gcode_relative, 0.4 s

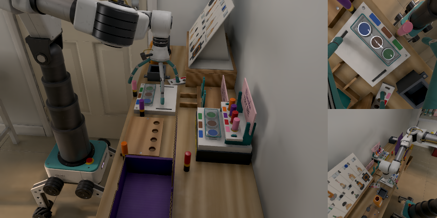R 449 -19 854, -7 -12 -99, -30 95 -10, 175, tips 0 -124 183, 107 62 182, -108 63 182. Base. Camera 572 -964 1486, -8 79 -61, 99 10 1

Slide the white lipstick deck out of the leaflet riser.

G91 G1 X-4.4 Y-4.4 Z5.0 A0.0 B0.0 C0.0 S174.7
